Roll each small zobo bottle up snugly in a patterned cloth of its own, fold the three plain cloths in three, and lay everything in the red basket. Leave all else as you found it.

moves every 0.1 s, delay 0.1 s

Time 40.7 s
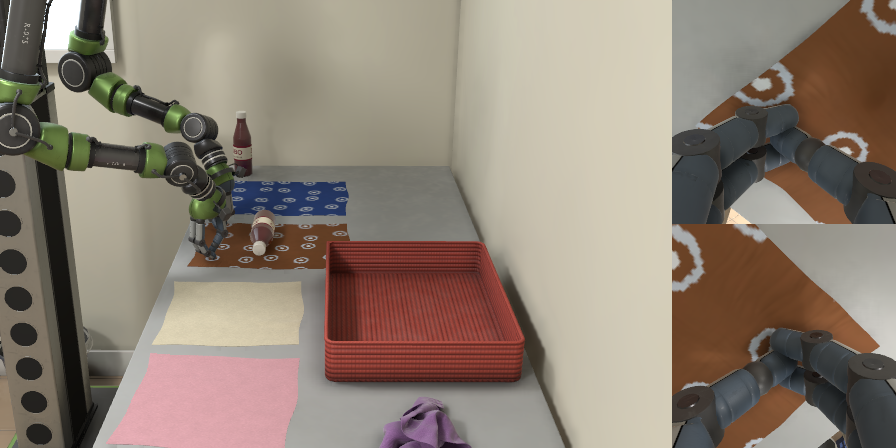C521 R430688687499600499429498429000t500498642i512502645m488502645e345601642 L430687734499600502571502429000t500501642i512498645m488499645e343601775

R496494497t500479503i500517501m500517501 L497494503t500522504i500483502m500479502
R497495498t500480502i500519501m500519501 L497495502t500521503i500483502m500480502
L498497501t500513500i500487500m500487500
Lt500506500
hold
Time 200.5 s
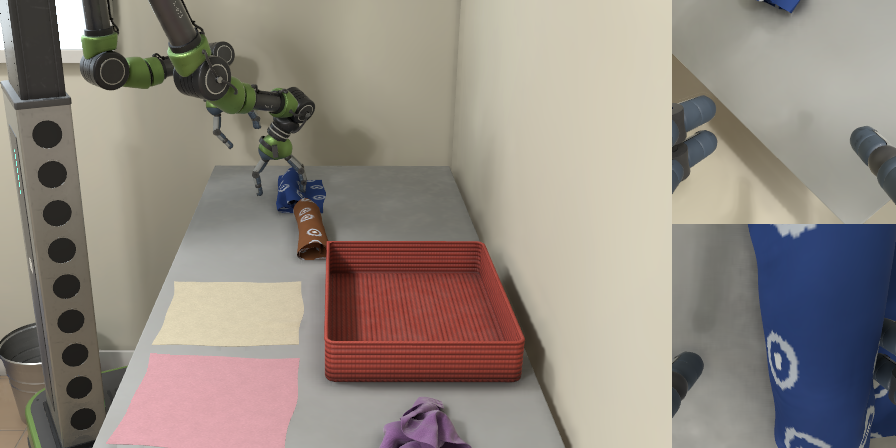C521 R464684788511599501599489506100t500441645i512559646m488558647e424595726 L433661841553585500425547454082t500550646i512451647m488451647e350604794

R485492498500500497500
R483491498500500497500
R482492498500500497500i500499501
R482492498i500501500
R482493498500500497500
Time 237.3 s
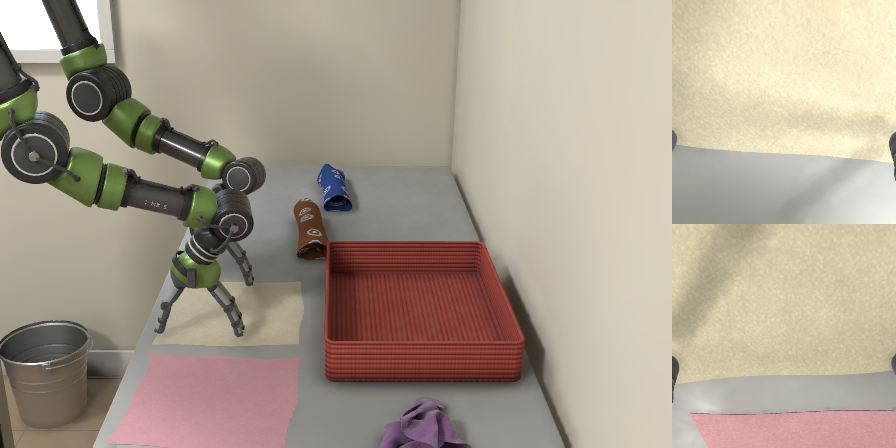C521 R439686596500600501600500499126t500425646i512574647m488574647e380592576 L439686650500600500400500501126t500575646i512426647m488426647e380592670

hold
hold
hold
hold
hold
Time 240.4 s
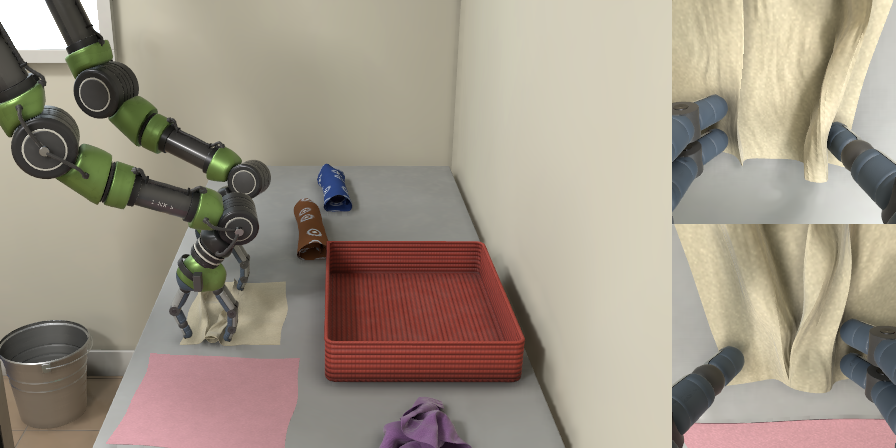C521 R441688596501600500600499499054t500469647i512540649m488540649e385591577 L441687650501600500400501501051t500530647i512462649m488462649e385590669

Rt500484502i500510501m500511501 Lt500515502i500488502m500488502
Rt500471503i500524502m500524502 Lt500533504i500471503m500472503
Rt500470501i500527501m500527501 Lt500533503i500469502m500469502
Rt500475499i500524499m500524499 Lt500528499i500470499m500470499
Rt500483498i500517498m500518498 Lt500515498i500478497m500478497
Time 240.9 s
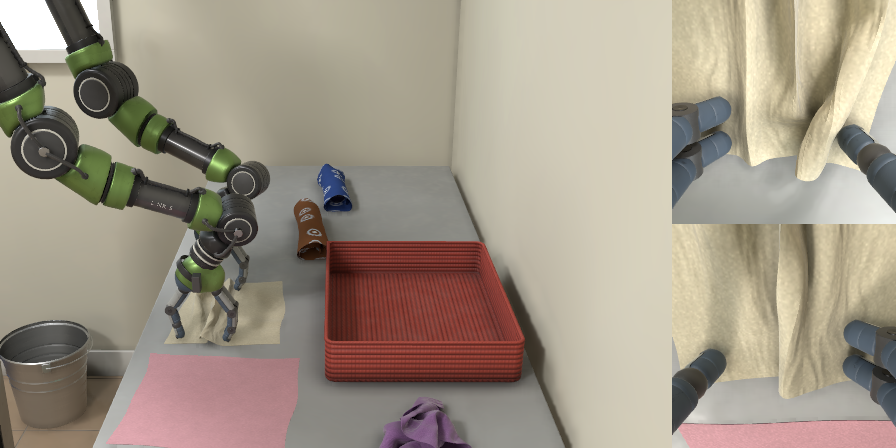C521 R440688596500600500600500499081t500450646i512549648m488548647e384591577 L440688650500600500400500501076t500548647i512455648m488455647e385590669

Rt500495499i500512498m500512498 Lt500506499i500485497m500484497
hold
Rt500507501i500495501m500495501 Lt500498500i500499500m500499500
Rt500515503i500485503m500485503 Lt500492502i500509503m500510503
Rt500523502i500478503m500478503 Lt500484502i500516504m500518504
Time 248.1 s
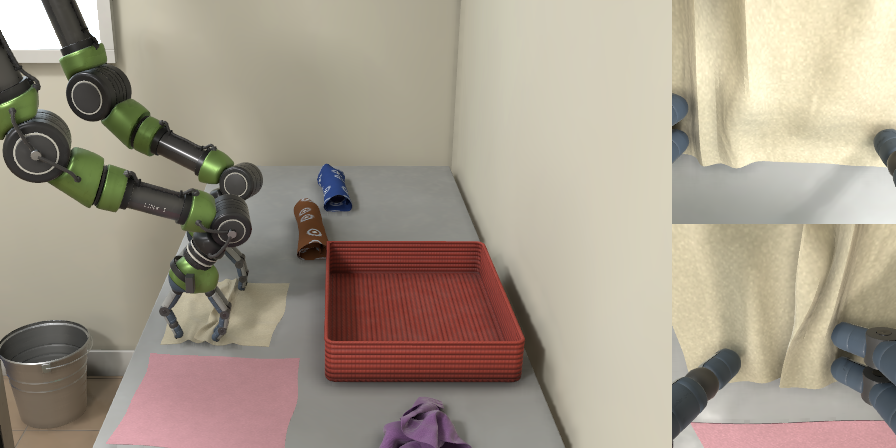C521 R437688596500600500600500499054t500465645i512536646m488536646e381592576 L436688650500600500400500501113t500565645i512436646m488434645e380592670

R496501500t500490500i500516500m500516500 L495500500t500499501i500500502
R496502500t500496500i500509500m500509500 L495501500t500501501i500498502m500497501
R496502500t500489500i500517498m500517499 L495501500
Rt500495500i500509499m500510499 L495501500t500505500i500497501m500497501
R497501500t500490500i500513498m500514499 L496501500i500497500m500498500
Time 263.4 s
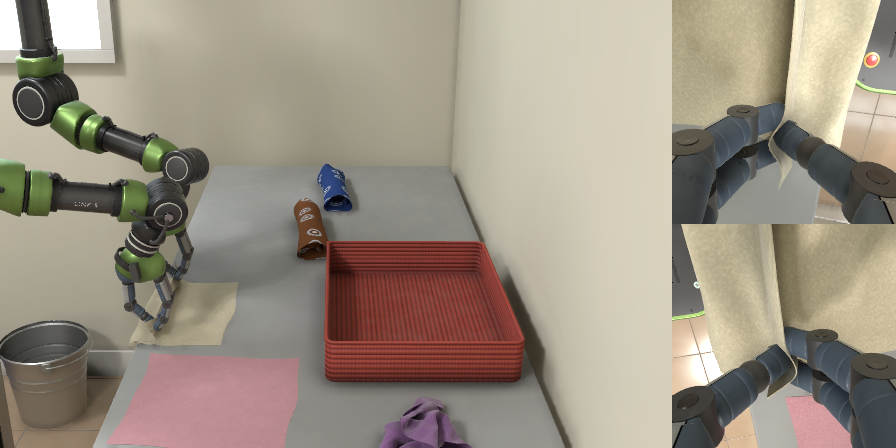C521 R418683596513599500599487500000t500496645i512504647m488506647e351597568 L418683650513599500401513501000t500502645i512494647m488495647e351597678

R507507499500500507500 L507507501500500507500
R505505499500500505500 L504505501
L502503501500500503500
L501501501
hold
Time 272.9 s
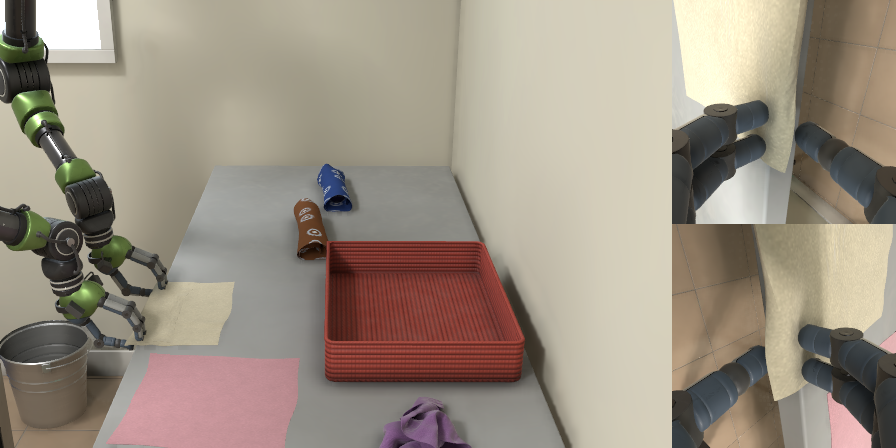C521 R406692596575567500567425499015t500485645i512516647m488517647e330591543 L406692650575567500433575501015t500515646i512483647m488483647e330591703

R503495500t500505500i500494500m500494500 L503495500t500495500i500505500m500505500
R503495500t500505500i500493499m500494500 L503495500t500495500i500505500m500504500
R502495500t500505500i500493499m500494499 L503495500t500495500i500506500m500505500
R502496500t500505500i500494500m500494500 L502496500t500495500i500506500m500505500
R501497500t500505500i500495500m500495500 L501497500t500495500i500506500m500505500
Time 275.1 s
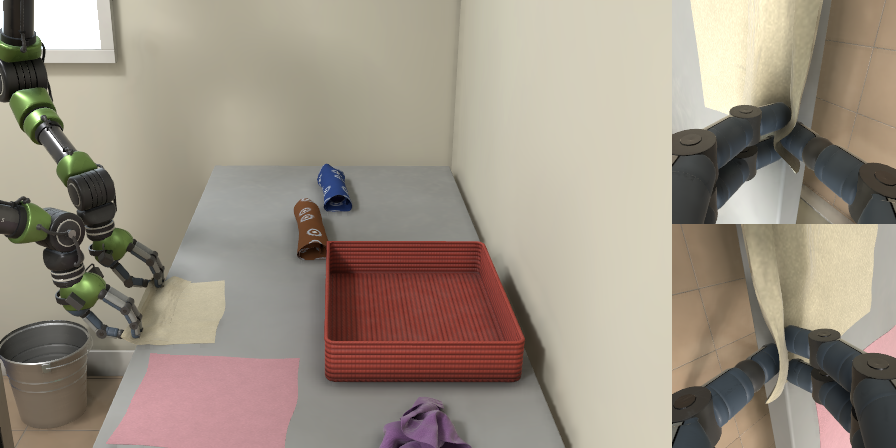C521 R406688596572569500569428499000t500493647i512506648m488507648e329590543 L406688650572569500431572500000t500506645i512495647m488494647e328591703

R486490500500500508500t500513494i500489495m500490496 L489490500500500508500t500483491i500515493m500514493
R486490500500500509500t500514494i500488495 L490490500500500509500m500515493
R487490500500500509500t500515493i500487494m500489495 L491490500500500509500t500482490i500516492m500515492
R490490499500500509500 L493490500500500509500t500481490i500517492m500516492
R493490500500500509500t500516492i500486494m500488494 L495490500500500509500t500481489i500517491
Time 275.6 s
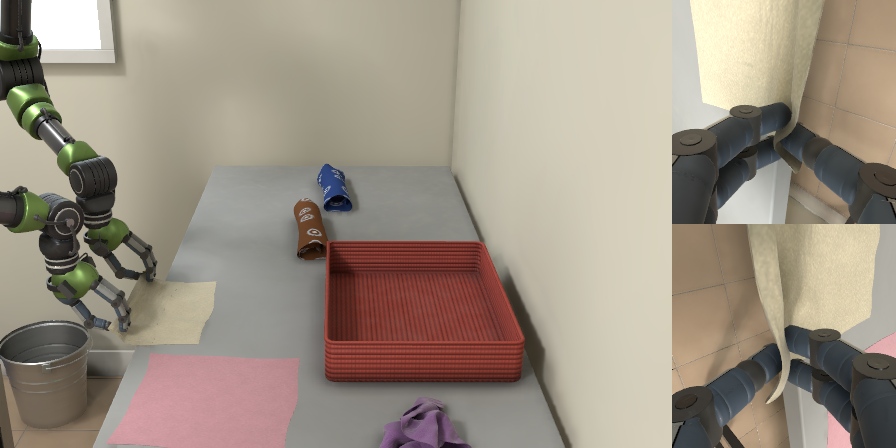C521 R400684596564577500577436499000t500493647i512507648m488507648e326589541 L402684650564577500423564500000t500506645i512495647m488494647e326590704

R498489500500500509500i500485493m500487494 L498489500501500509500t500480489i500518491m500517492
R503487500500500509500t500517491 L502487500500500509500t500479488m500518491
R508485500500500509500t500518491i500484493m500486494 L506486500500500509500i500519490
R511485500500500509500t500519490i500484492m500486493 L509485500500500509500t500478487i500520489m500519490
R513486500500500509500i500483492m500485493 L511486500500500509500t500477486
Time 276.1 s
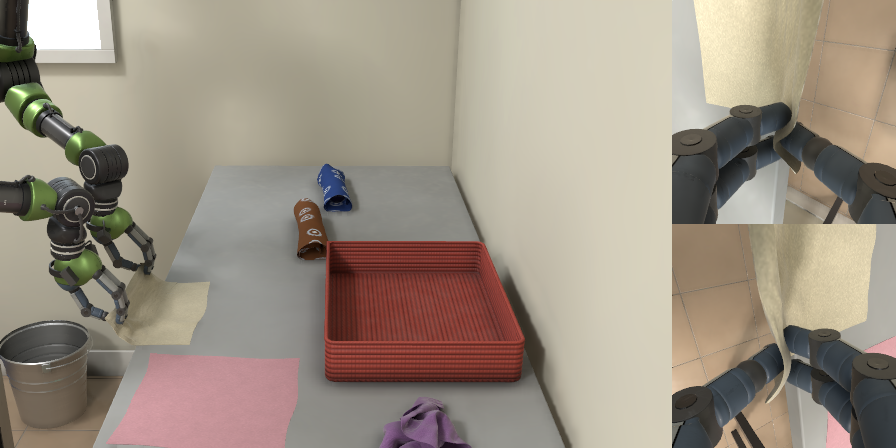C521 R400680596554584500584446499000t500494646i512506648m488506647e324590544 L402680650554584500416554500000t500506645i512496647m488494647e324590701

R514488500500500509500t500520489 L512487500500500509500i500521489m500520489
R515489499500500509500t500521489i500482491m500484492 L513489500500500509500t500476485i500521488m500521489
R516491499500500509500t500521488 L514491500501500509500t500475485i500522488
R516492499500500509500t500522488i500481491m500483492 L515492500501500509500t500475484m500522488
R517494499500500509500t500522487i500480490m500482491 L516493500501500509500t500474484i500523487
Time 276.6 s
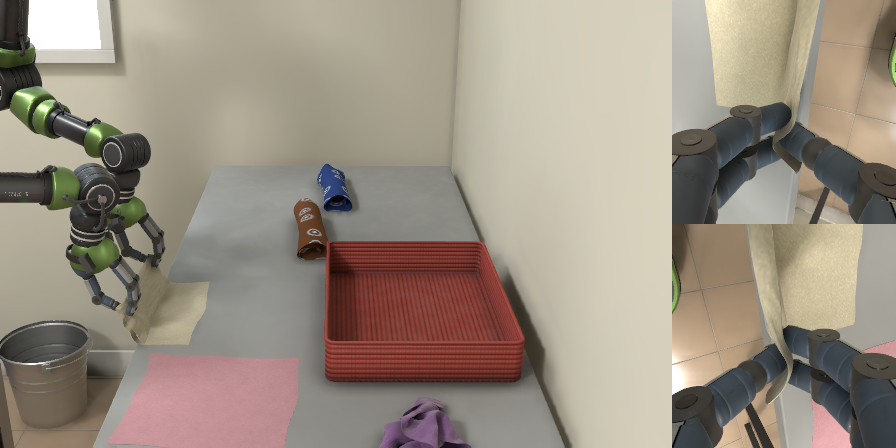C521 R406675596543590500590457499000t500494646i512506648m488506647e326592552 L407675650543590500410543501000t500505645i512496647m488494647e327593693

R517495499500500509500t500523487 L516495500500500508500
R517496500500500508500t500524486i500479489m500481490 L515496501500500508500
R514497500500500506500 L513497501500500506500
R511498499499500505500t500525485i500478489m500480490 L510498501500500505500
Rt500526484i500478488m500480489 L505499500
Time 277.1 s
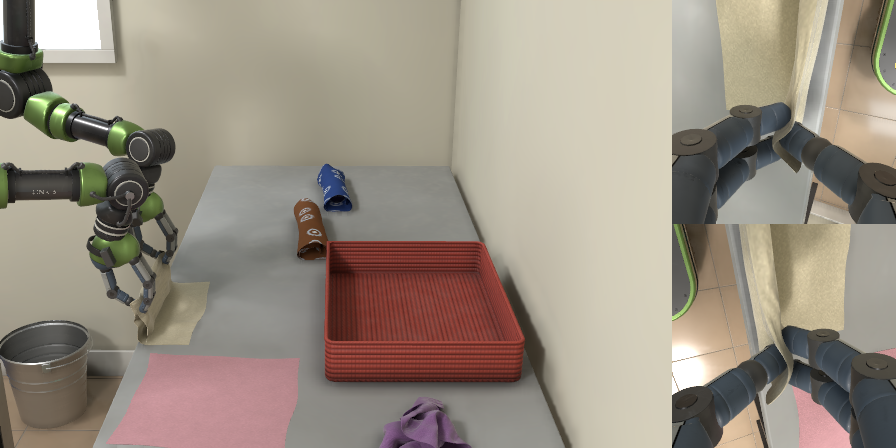C521 R412674596533594501594467499000t500495646i512506648m488506647e334595560 L412673650533594500406533501000t500505644i512496647m488494647e334595687

Ri500477488m500479489
R500499499500500500500t500527483i500477487
Rt500528482i500476487m500478488
R499500500 L499500501
Rt500529481i500475486m500477487
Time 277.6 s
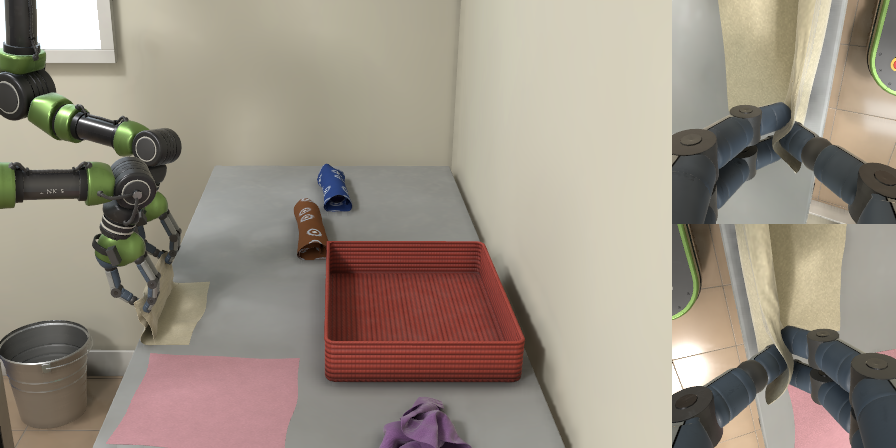C521 R413673596531595500595469499000t500495646i512505648m488505647e336595561 L413673650531595500405531501000t500505644i512496647m488494647e337596685

hold
hold
hold
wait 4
R498499499500500501500 L498499500500500501500
R497498499500500503500 L497498500501500503500
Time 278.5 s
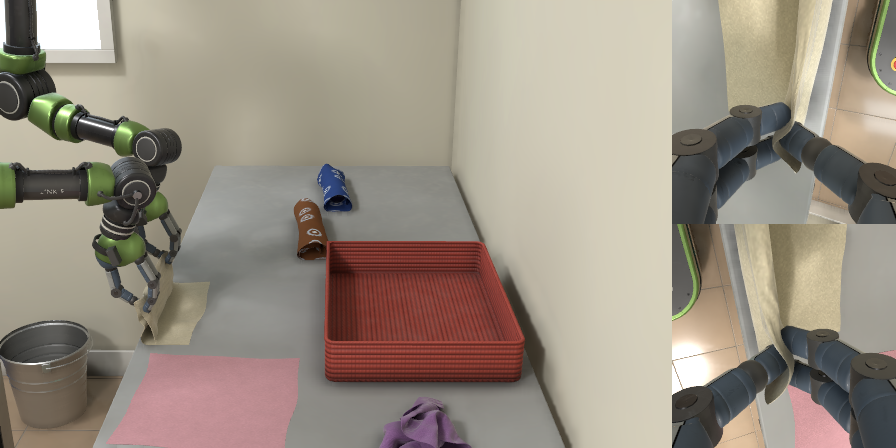C521 R413674596531595500595469499000t500495646i512505648m488505647e337595561 L414673650531595500405531501000t500505644i512496647m488494647e337596685

R496497499500500504500 L496497500501500504500
R495497499500500505500 L496497501500500505500
R495497499500500506500 L495497501500500506500
R495497500500500506500 L495497501500500506500
R495497500499500506500 L495497501500500507500
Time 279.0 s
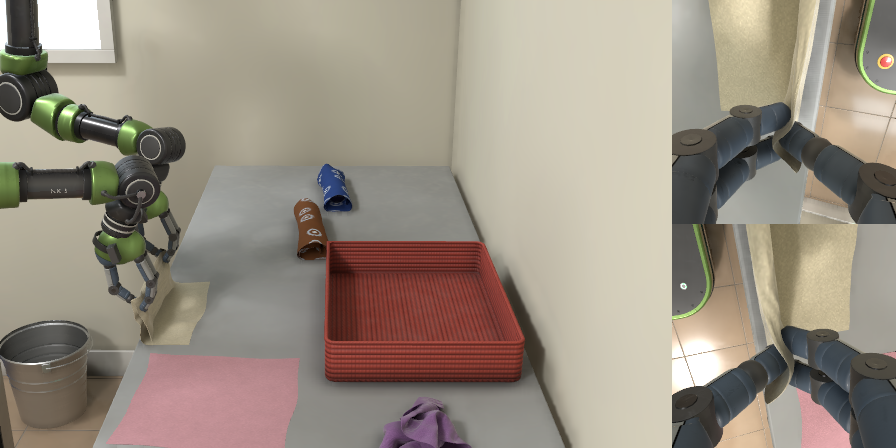C521 R412673596525597501597475499000t500495646i512505648m488505647e338596562 L412672650525597500403525501000t500505644i512496647m488494647e338596684

R495497500499500506500 L495497501500500506500
R495497499499500506500 L495497501500500506500
R496497499500500505500 L496497500501500505500
L497498500
R498499499500500502500
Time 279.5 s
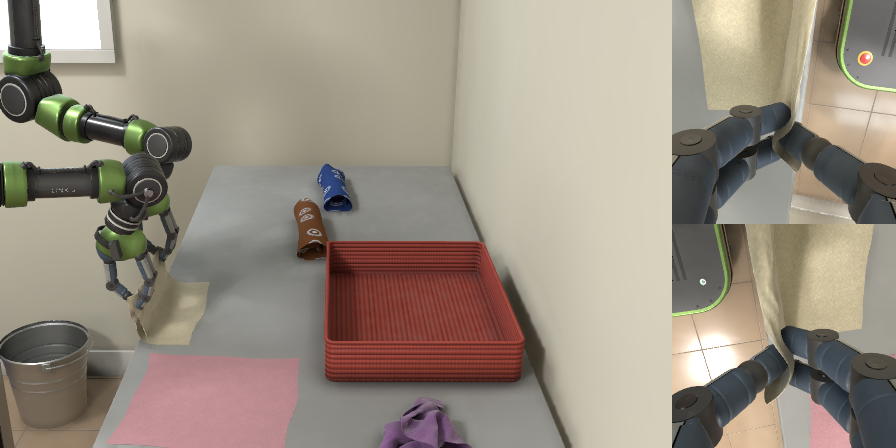C521 R410672596517599500599483500000t500495646i512505648m488505647e340596563 L411671650517599500401517501000t500505644i512496647m488494647e340596683

hold
hold
hold
R502500500500500499500 L502500501
R506500500 L506501501500500499500
R512501499500500498500 L512502501
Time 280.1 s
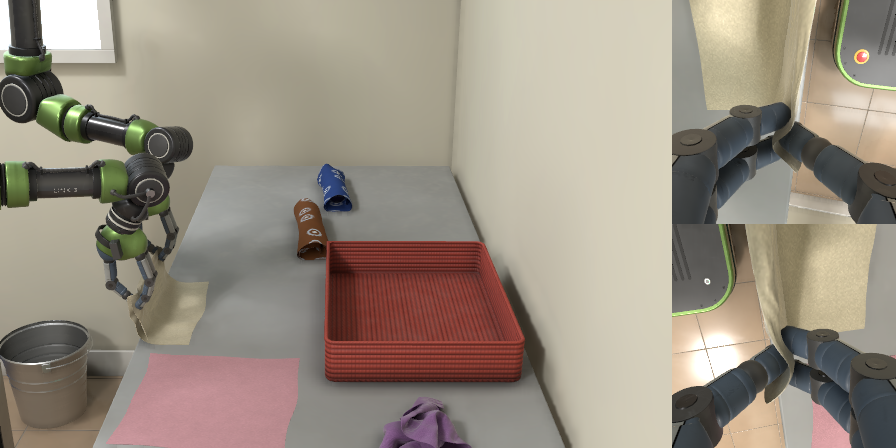C521 R410671596515599500599485500000t500495646i512505648m488505647e341596564 L410671650516599500401516501000t500505644i512496647m488494647e341596683

R517503499 L517503500500500498500
R520504499 L520504500
R521506499 L522505500500500499500
R521507499500500502500 L521507501500500502500
R520509499500500504500 L520509501500500504500
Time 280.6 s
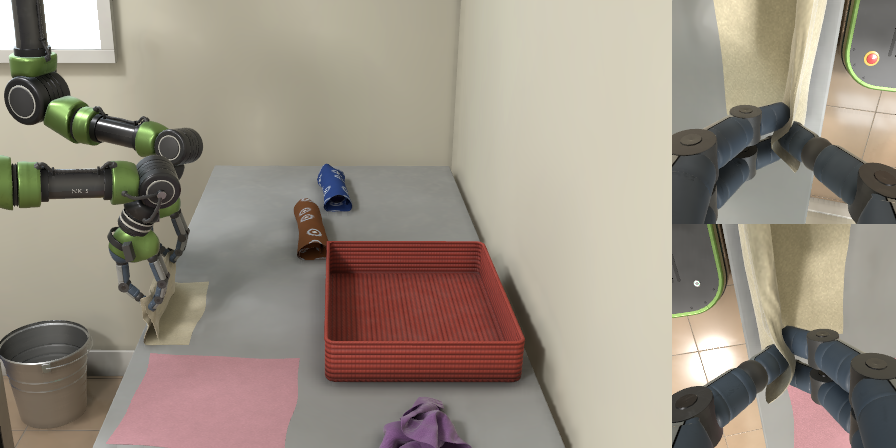C521 R417673596517599501599483500000t500495646i512505648m488505647e346597566 L417672650517599500401517501000t500505644i512496647m488494647e346597680

R519511499500500506500 L518511500500500506500
R517513499499500507500 L517513500501499507500
R516515499499500507500 L516514500501500507500
R515516499499500507500 L515516500500500507500
R512518499500500506500 L511518501500500506500
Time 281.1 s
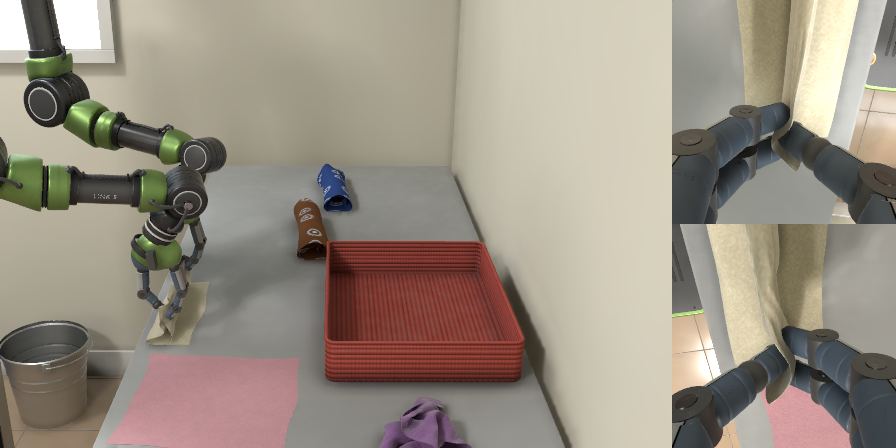C521 R425677596509600500600491500000t500495646i512505648m488505647e358597570 L425677650509600500400509501000t500505644i512496647m488494647e358597676

R508519500 L508520501
R504518500 L504518501
R500515499 L501515501
R499510499
L498505500
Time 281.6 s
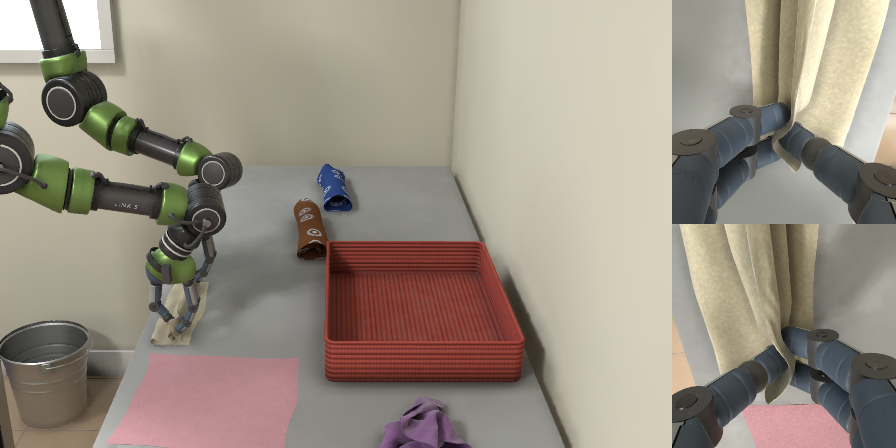C521 R428684596504600501600496500000t500495646i512505648m488505647e367596573 L428684650504600500400504501000t500505644i512495647m488494647e367596674

hold
hold
hold
hold
R501500499 L502500501
R504500499 L504500501
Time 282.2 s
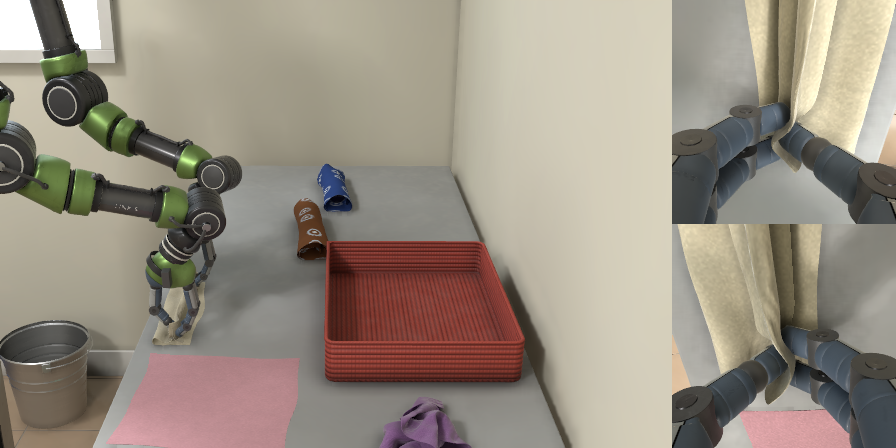C521 R428685596504600501600496500000t500495646i512505648m488505647e367596573 L428685650504600500400504501000t500505644i512495647m488494647e367595673

R506500499 L506500501
R507500499 L507500500
R507500500 L507500500
R507500500 L507500500
R507500499 L507500501
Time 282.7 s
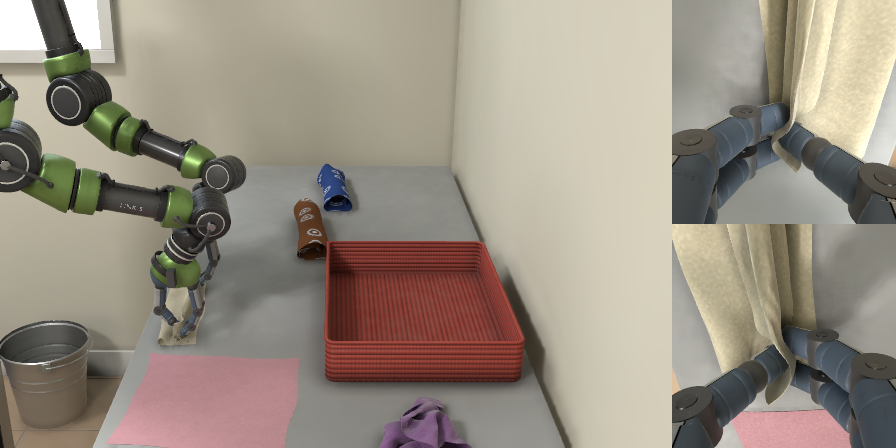C521 R431685596504600501600496500000t500495646i512505648m488505647e370595573 L430685650504600500400504501000t500505644i512495647m488494647e370595673

R507500499t500528482 L507500501t500475484
R507500499t500521487i500482490m500484491 L506500501t500482489i500516491m500516491
R506500500t500508496i500493496m500494497 L505500501t500495497i500505497m500505497
R505500499t500493500i500507499m500506500 L505500500t500508501i500493500m500494500
R504500499t500496500i500503499m500503500 L505500500t500506502i500495500m500496500
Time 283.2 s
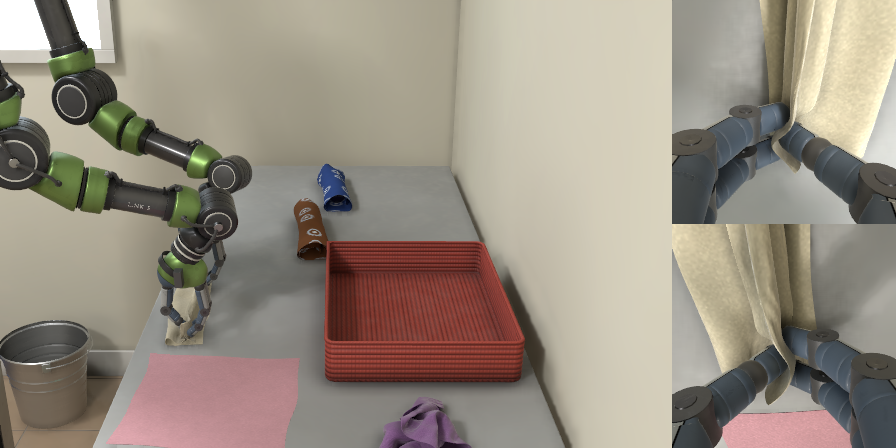C521 R434686596504600501600496500000t500495646i512505647m488506647e373594574 L433685650504600500400504501000t500505644i512495647m488494647e373594672

R504500499t500488500i500510499m500510500 L505500500t500512502i500489499m500490500
R505500500t500495500i500504500m500504500 L505500500500500500500t500506501i500494500m500495500
R505500501t500491500i500508500m500508500 L504500500t500507500i500492500m500493500
R505500501t500497500i500504500m500504500 L505500500t500503499i500497500m500497500
R505500500t500494500i500507500m500507500 L505500500t500505500i500495500m500494500
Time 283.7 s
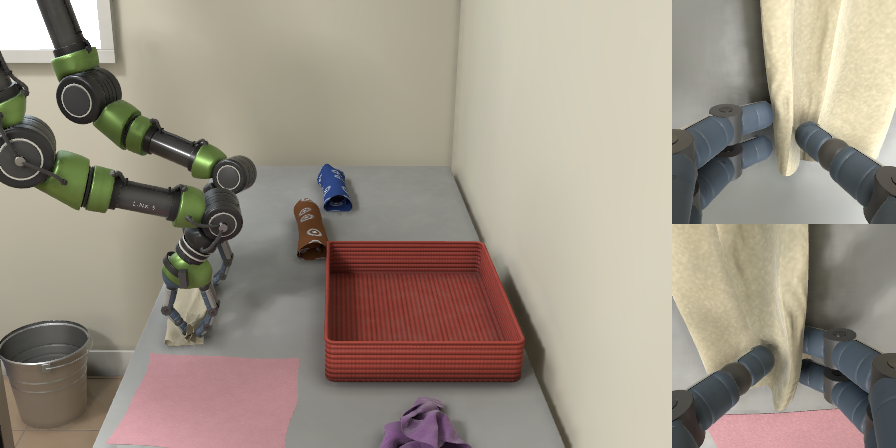C521 R436686596504600501600496500010t500485645i512513646m488513647e375594575 L435685650504600500400504501013t500516646i512486646m488486646e375594672

R505500500i500504500m500504500 L506499500m500496500
R506499500t500494500i500506500m500506500 L505499500t500505500i500494500m500494500
R506499500t500496500i500504500m500504500 L505500500i500496500m500496500
R506499500t500495500i500505500m500505500 L505500500t500505500i500495500m500495500
R505500500i500504500m500504500 L506500500
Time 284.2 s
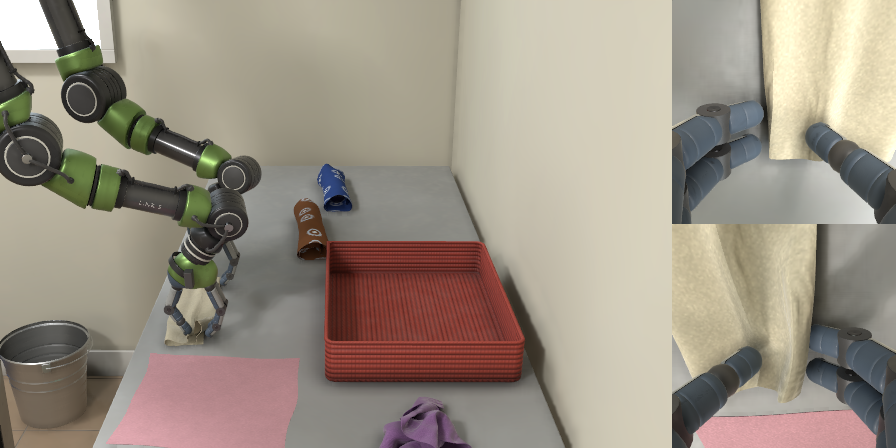C521 R438686596504600500600496500027t500477646i512522646m488521647e378593575 L438686650504600500400504501027t500523645i512478647m488478646e378593671

R506500500t500495500i500505500m500505500 L506499500t500505500i500495500m500495500
R506499500 L506499500
R506499500t500495500i500505500m500505500 L506499500t500505500i500495500m500495500
R506499500 L506499500
R506499500t500495500i500505500m500505500 L506499500t500505500i500495500m500495500
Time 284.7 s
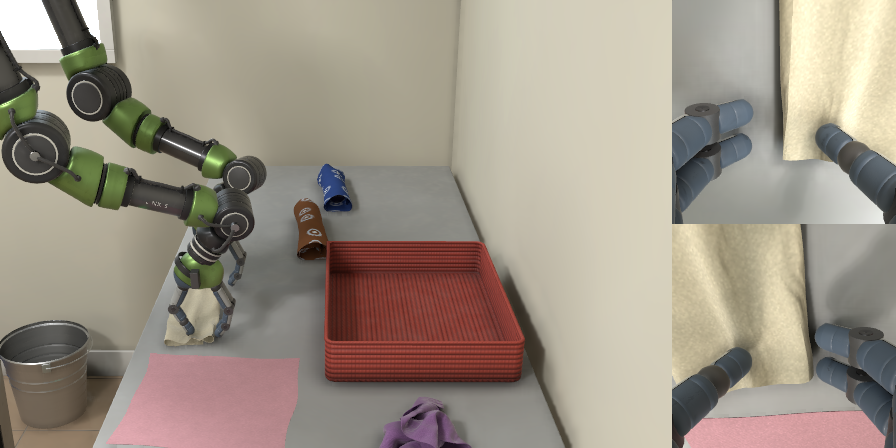C521 R441686596504600500600496500039t500471646i512528647m488528647e381592576 L441686650504600500400504501039t500529646i512473647m488472647e381592670

R507499500 L506499499
R506499500t500495500i500505500m500505500 L507499499t500505500i500495500m500495500
R506500500 L506500500
R504500500t500498500 L504500500
hold
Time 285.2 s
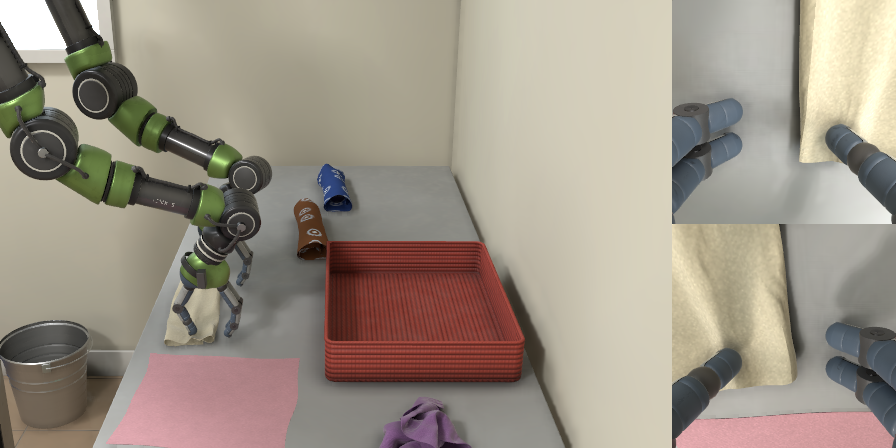C521 R444686596504600500600496500052t500465646i512534647m488534647e384591576 L444686650504600500400504501051t500535646i512466647m488466647e384591670

L500499500
hold
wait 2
R499499500
R498498500
hold
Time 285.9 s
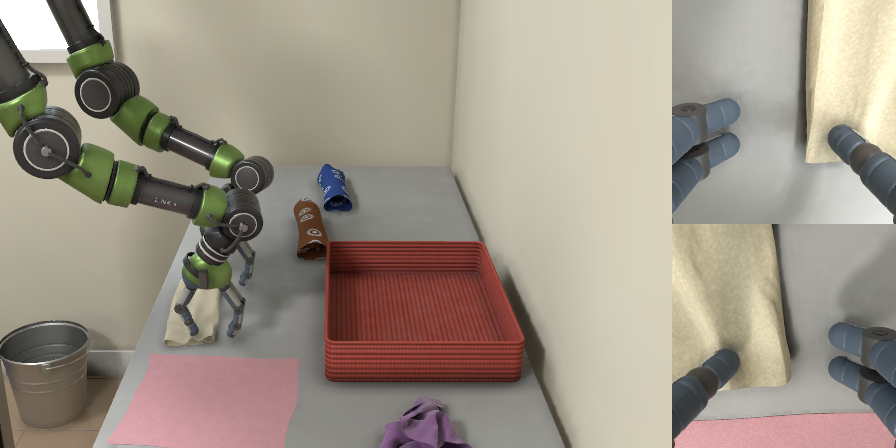C521 R445686596504600500600496500053t500464646i512535647m488535647e385591577 L444686650504600500400504501053t500536646i512466647m488465647e385590669

hold
hold
hold
R498492500t500498500i500502500m500502500 L498493500t500502500i500498500m500498500
R496485500t500496500i500504500m500504500 L496486500t500504500i500496500m500496500
R487478500500500498500t500495500i500505500m500505500 L488478500500500497500t500505500i500494500m500495500
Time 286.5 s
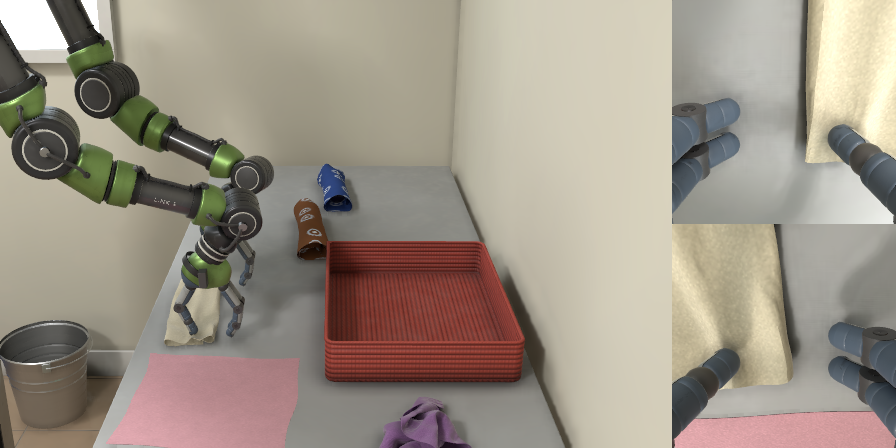C521 R444685596504600500600496500054t500464646i512535647m488535647e384591576 L444685650504600500400504501054t500536646i512465647m488465647e385590670

R477475500500500495500 L478474500500500494500i500496500
R468477500500500491500t500496500i500504500m500505500 L468477501500500491500t500504500i500495500m500495500
R462481500500500487500t500496500i500504500 L462481501500500488500t500504500
R461487500500500485500t500496500i500504500m500504500 L462487501500500486500t500504500i500496500m500495500
R463492500500500484500t500496500i500504500m500504500 L463492501500500484500t500504500i500496500
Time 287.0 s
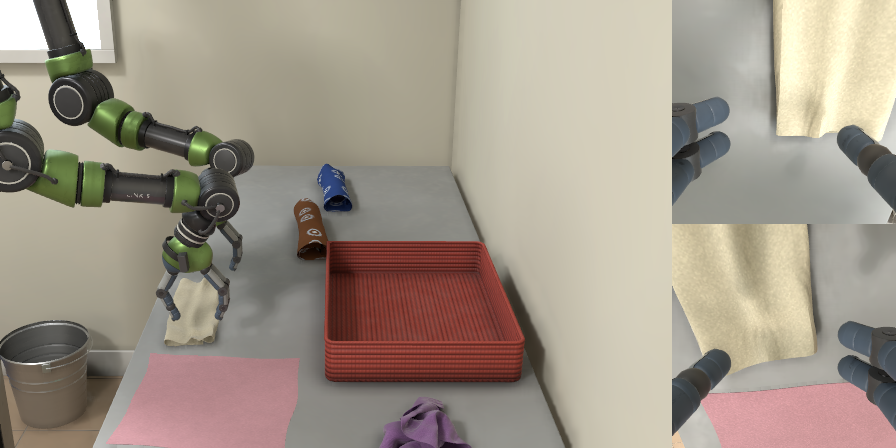C521 R436677596512599501599488500066t500458646i512541647m488541647e367596572 L437677650512599500401512501066t500542646i512459647m488459647e367595674

R466496500500500485500t500496500i500504500m500504500 L467496500500500484500t500503500i500496500m500496500
R469499501500500485500t500496500i500504500m500504500 L469499500500500484500t500504500i500496500m500496500
R471500501500500485500 L472500500500500484500
R472501500500500484500t500497500i500504500m500504500 L473501501500500485500t500504500i500496500m500496500
R475503500500500484500 L475503501499500485500
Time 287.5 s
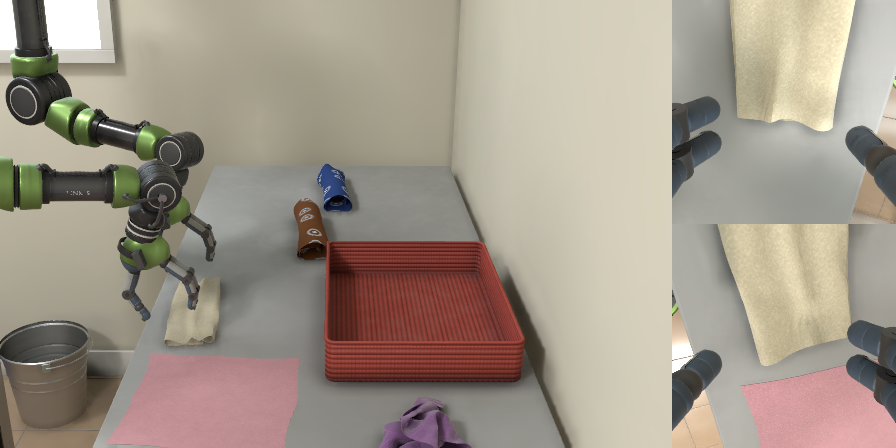C521 R423675596532595500595468500077t500452646i512546647m488546647e344597565 L424675650533594501406533501077t500548646i512454647m488453647e344597681

R477504500500500484500t500497500i500503500m500503500 L477504501499500485500t500503500i500497500
R482505500500500487500 L482505500499500486500
R487504500500500489500 L487504500499501489500t500501500m500499500
R493503500
hold
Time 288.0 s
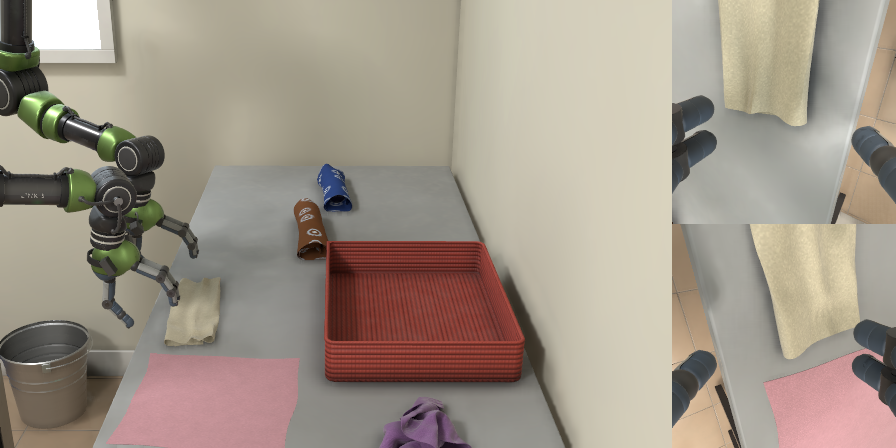C521 R416676596549587500587451500083t500449646i512550647m488550647e331594556 L416676650549587500413549500083t500551646i512450647m488451647e331594690

L499501500500500499500
hold
hold
hold
hold
hold
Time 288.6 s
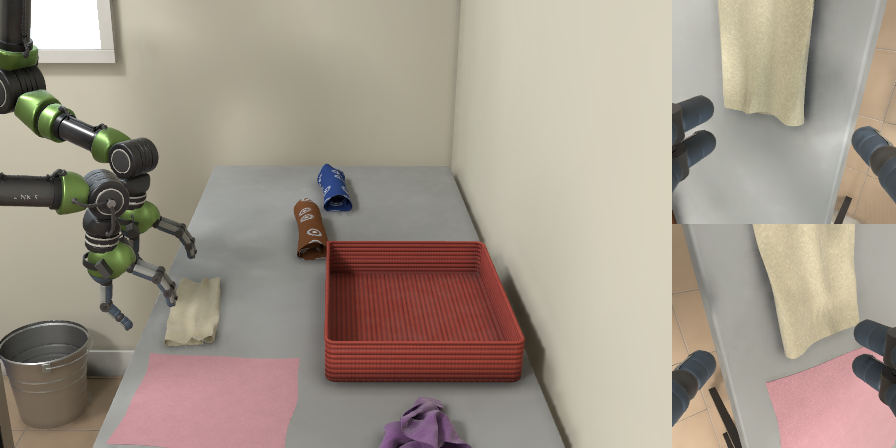C521 R415677596553585500585447500084t500449646i512550647m488550647e329593555 L415677650553585500415553501084t500551646i512450647m488450647e330594691

hold
R500501500
hold
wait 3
B500498500
B500490500
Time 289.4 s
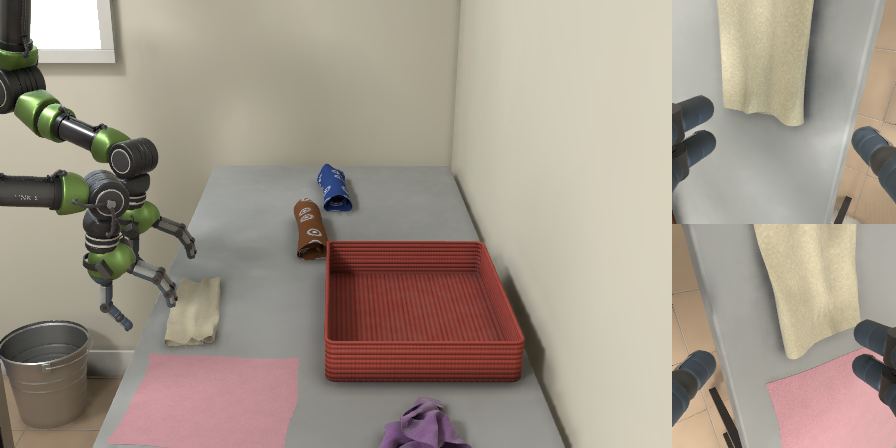C521 R415677596553585500585447500084t500449646i512550647m488550647e329593555 L415677650553585500415553501084t500551646i512450647m488450647e330594691

B500479500
B500468500
B500458500
B500449500
B500443500
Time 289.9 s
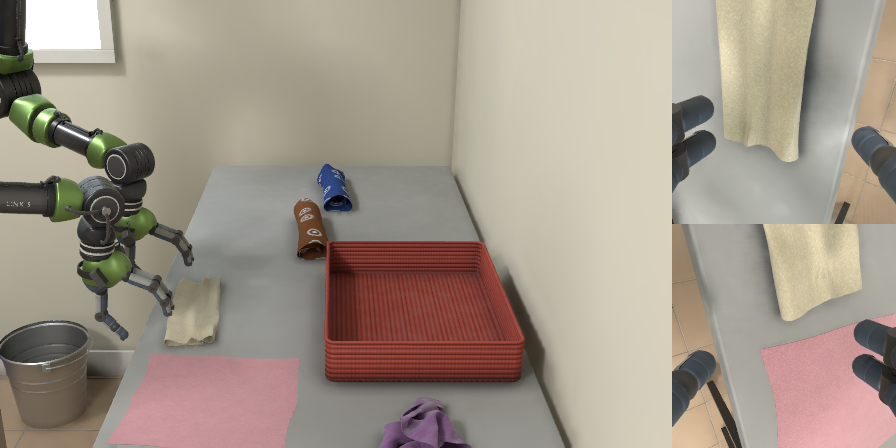C521 R415677584553585500585447500084t500449646i512550647m488550647e329593543 L415677638553585499415553500084t500551646i512450647m488450647e330594678

B500439500
B500436500
B500436500
B500438500
B500441500
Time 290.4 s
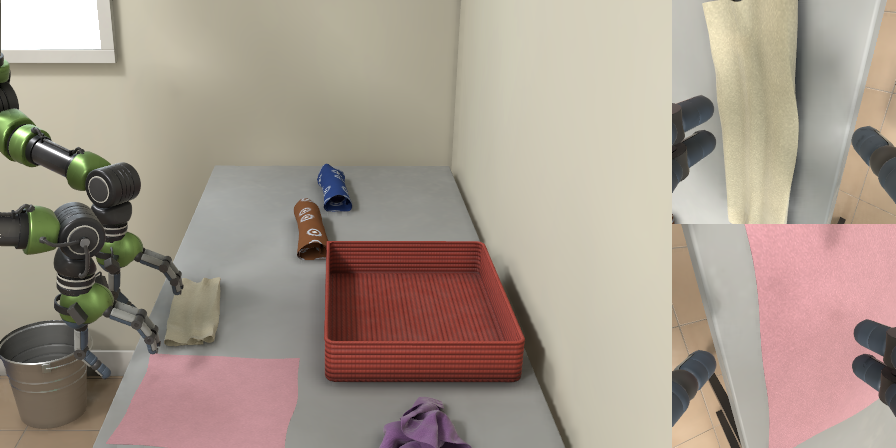C521 R415677551553585500585447500084t500449646i512550647m488550647e330593510 L416677605553585500415553501084t500551646i512450647m488450647e330594646

B500446500
B500454500
B500463500
B500473500
B500484500
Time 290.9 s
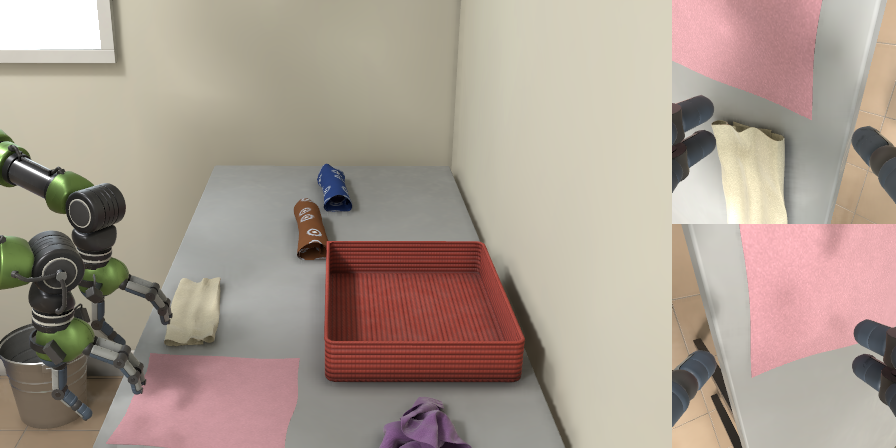C521 R415677525553585500585447499084t500449646i512550647m488550647e330593483 L416677579553585500415553501084t500551646i512450647m488450647e330594619

hold
hold
hold
hold
hold
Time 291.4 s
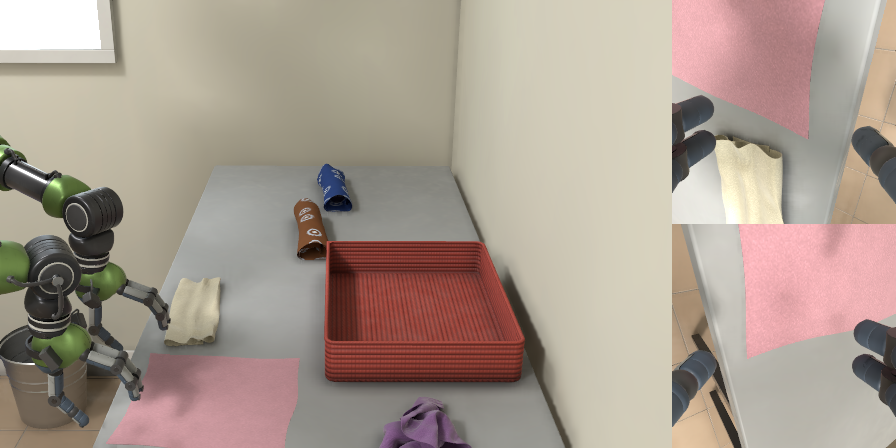C521 R416677520553585500585447500084t500449646i512550647m488550647e330593479 L416677575553585500415553501084t500551646i512450647m488450647e330594615

hold
R497505499 L498505499
R494511500i500499500 L496511500500500499500m500501500
R491517501500500499500t500504500i500497500m500497500 L495518501t500499500i500501500
R490521501t500500499i500499500m500501500 L495523501
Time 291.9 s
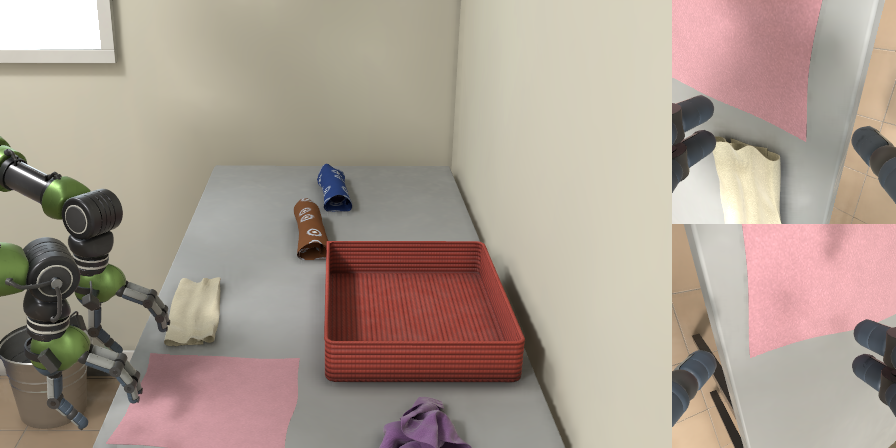C521 R415679520553585500585447499084t500449646i512550647m488550647e330593479 L415678574553585500415553501084t500551646i512450647m488450647e330594615

R490524501t500504500i500497500m500497500 L495525501500500499500t500496500i500503500m500503500
R491525501500500499500t500501500i500499500m500500499 L496526500t500500499i500500499m500501500
R493526500t500500501i500501500m500499500 L496526500500500499500t500496500i500503500m500503500
R495526500t500499500i500501500 L497525500t500501500i500500501m500499500
R497524500 L498523500i500500501
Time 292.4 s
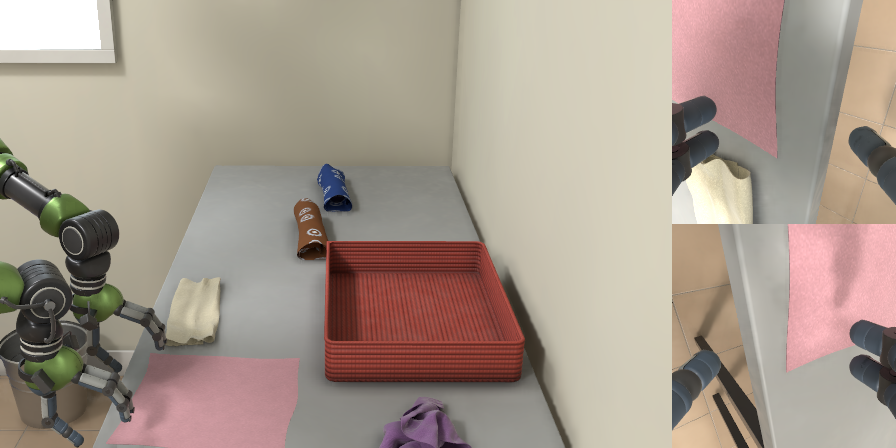C521 R412688520554584500584446500079t500452646i512547647m488548646e331593478 L414688574554584500416554501080t500549645i512452646m488452647e332594614

R498521500 L498520500t500499500i500501500m500501500
R498514501500500498500t500504500i500496500m500496500 L498514500500500499500t500499500
R497507500500500497500t500503500i500497500m500497500 L496507500500500497500t500496500i500503500m500504500
R496502500500500496500t500506500i500495500m500496500 L495502500500500496500t500496500i500502500m500503500
R494501500500500496500t500514499i500489500m500488500 L493501501500500495500t500490500i500508500m500508500
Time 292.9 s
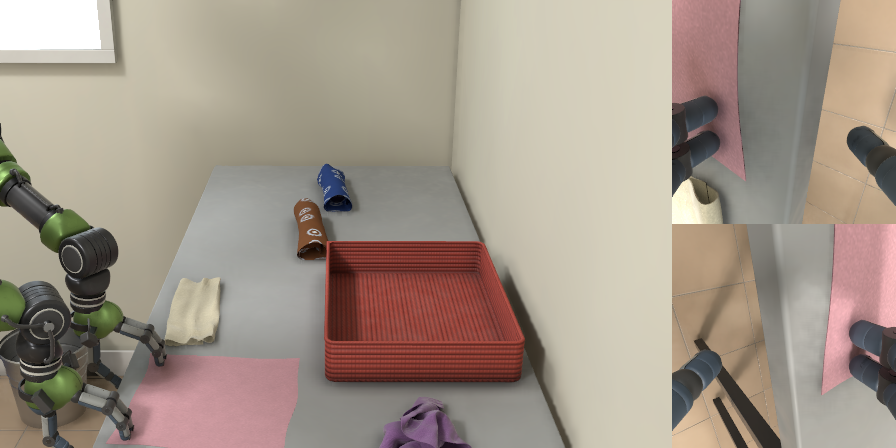C521 R411695520555583500583445499078t500453646i512547647m488548647e333594479 L413695574555584500416555501078t500548645i512453647m488453647e334595613

R494500500500500495500t500503500i500495500m500495500 L493500501500500495500t500497500i500505500m500505500
R494500500500500495500t500501500i500495500m500495500 L492500501500500495500t500497500i500505500m500505500
R494501499500500495500t500501500i500499500m500499500 L492500501500500495500i500505500m500504500
R495500500500500495500t500508499i500495500m500496500 L492500500500500495500t500494500i500504500m500504500
R495500500500500495500t500502500i500497500 L493500500500500495500t500484497i500511499m500511499
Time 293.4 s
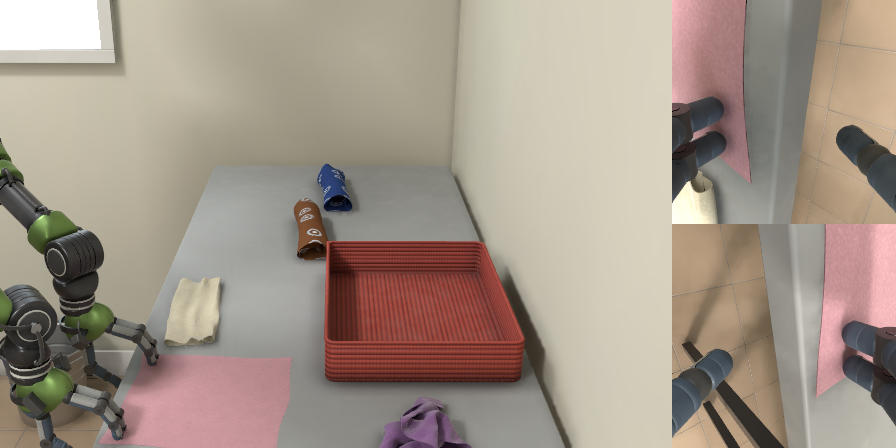C521 R409695520561579500579439499066t500460645i512543647m488544647e332593476 L411695574561579500421561501067t500541645i512457647m488457647e332594617

R495499500500500494500t500502500i500495500m500495500 L493500500500500494500t500496500i500505500m500505500
R495499500500500494500i500495500m500495500 L493500500500500494500i500505500m500505500
R495499500500500494500t500503500i500495500m500495500 L492500500500500495500t500498501
R495499500500500495500i500495500m500495500 L493500500500500495500t500489498i500508499m500508499
R495499500500500495500t500504500i500495500m500495500 L493499501499500495500t500497500i500505500m500505500
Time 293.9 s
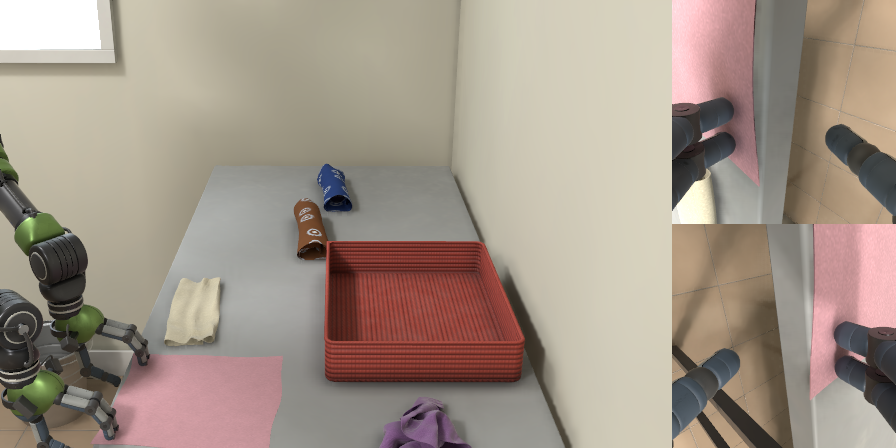C521 R407695520567574499574433499056t500465645i512537647m488538647e331592472 L408695574567574500426567501054t500534645i512462647m488463646e331593621

R495500500500500495500i500495500m500495500 L493500501499501494500i500505500m500505500
R495500500500500494500t500504500i500495500m500495500 L493500501500501495500t500503501i500505500m500504500
R495500500500500495500i500495500m500495500 L493500500500500495500i500505500m500505500
R496500500500500495500t500504500i500495500m500495500 L494500500500500496500t500497500i500505500
R497499500i500495500m500495500 L496499500500500497500i500505500m500505500
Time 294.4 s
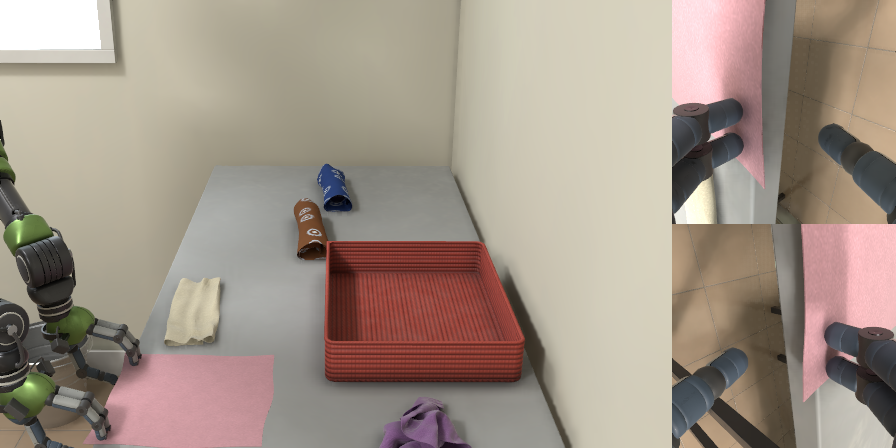C521 R406695520573569499569427499045t500470645i512532647m488533647e332592469 L406695574572569499431572501045t500530645i512468646m488468646e331592625

R499498500t500504500i500495500m500494500 Lt500496500i500505500m500505500
Rt500504501i500494500 L499498500t500497500i500505500m500505500
R500497500t500504501i500494500m500494500 L500497500t500496500i500505500m500505500
R501497500t500504500i500494499m500494499 L501497500t500496500i500505500m500505500
R501497500t500505499i500494499m500494499 L502497500t500496500i500506500m500505500
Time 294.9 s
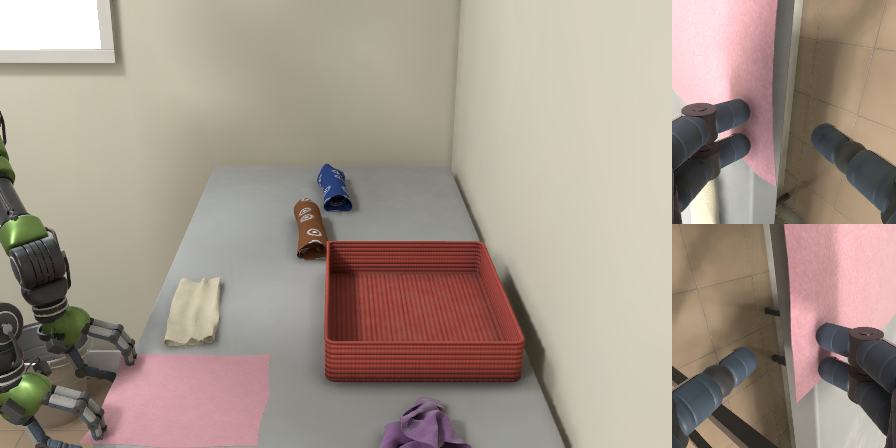C521 R405694520574567499567426499035t500475646i512527647m488528647e332591467 L405694574574567499433574501036t500525645i512472647m488473647e331591627

R502497500i500494500m500494500 L502497500t500496501i500506500m500505500
R501497500t500505500i500495500m500495500 L502497500t500496501i500506500m500505500
R502497500i500495500m500495500 L502497500t500496500i500506500m500506500
R502497500t500504501i500494500m500494500 L502496500t500494500i500506500m500506500
R502496500t500504500i500494500m500494500 L502496500i500507500m500506500
